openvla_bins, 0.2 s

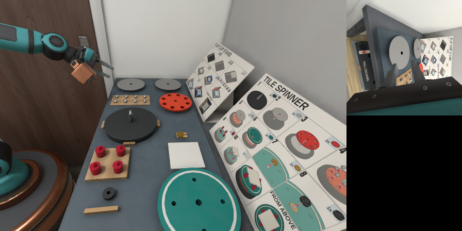R -312 -213 787, 74 28 60, 55 -77 -31, 36. Base. Camera 422, 7 -80 -59

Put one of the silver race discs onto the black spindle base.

130 134 134 128 128 128 83 128 128 128
